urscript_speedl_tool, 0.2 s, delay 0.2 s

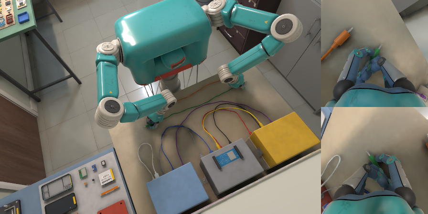R -190 1009 412, -53 82 -22, 75 58 32, 0, tips 0 24 80, 12 0 123, 0 -5 97, -13 0 123. L 317 1011 627, 54 81 23, 74 -58 33, 0, tips 0 -24 80, 10 0 121, 0 5 97, -10 0 121. Base. Camera 1021, -11 89 45, 99 13 0

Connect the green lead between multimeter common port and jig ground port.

speedl(in_tool([0.000, 0.000, 0.000, 0.00, 0.00, 0.00]), a=5) # right
rq_move(255) # right
set_thumb([0.000, 0.000, 0.000]) # right
set_index([-0.003, 0.000, 0.006]) # right
set_middle([0.000, 0.000, 0.000]) # right
set_ring([0.000, 0.000, 0.007]) # right
speedl(in_tool([0.000, 0.000, 0.000, 0.00, 0.00, 0.00]), a=5) # left
rq_move(255) # left
set_thumb([0.000, 0.000, 0.000]) # left
set_index([0.000, 0.000, 0.000]) # left
set_middle([0.000, 0.000, 0.000]) # left
set_ring([0.000, 0.000, 0.000]) # left
set_base([0.000, 0.000, 0.00])
